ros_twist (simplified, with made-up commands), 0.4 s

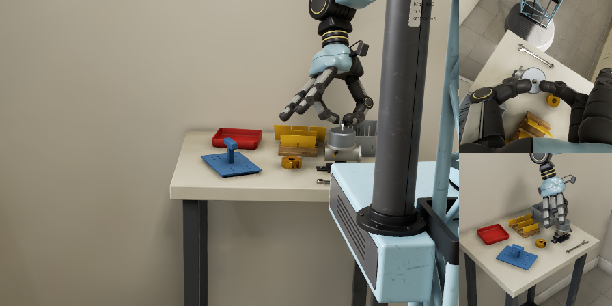R 636 109 968, -55 0 -83, -31 93 21, 12, tips 0 -19 157, 30 121 160, 0 17 159, -30 125 157. Camera -935 483 1426, 95 -8 -31, -8 -100 1

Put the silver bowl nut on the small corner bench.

twist: {linear: {x: -0.004, y: 0.000, z: -0.006}, angular: {x: 0.00, y: 0.00, z: 0.00}}
gripper: {position: 0.011}
thumb: {thumb_x: 0.000, thumb_y: -0.001, thumb_z: 0.003}
index: {index_x: 0.000, index_y: 0.000, index_z: 0.000}
middle: {middle_x: 0.000, middle_y: 0.003, middle_z: 0.003}
ring: {ring_x: 0.000, ring_y: 0.006, ring_z: -0.007}
